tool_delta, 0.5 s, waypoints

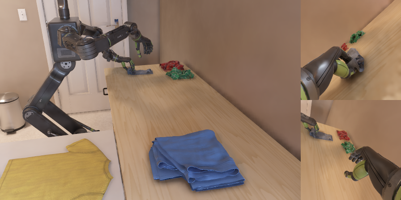R -52 392 1564, 9 98 15, 54 -18 83, 43, tips 15 18 124, 21 76 125, 4 76 125, -12 76 122, -28 78 109. L -158 615 1940, 46 89 -1, -89 46 5, 11, tips 16 -29 125, 21 -57 126, 4 -54 127, -13 -49 122, -28 -49 110. Base. Camera 1423, -1 41 91, 100 2 0

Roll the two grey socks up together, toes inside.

R500500500t500500500i500501500m500501500r500500500l500500500 L498495495477500498489t500480494i499512496m501510496r501502499l500500500 B500500500
